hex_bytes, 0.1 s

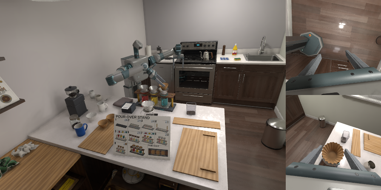R 148 646 1511, 69 72 -10, -14 0 -99, 95. L 405 675 2092, 0 100 0, 100 0 -8, 104. Base. Camera 923, -4 45 89, 100 10 0

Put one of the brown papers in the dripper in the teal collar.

7C37F78388008008004318008008008008008002F3800800800
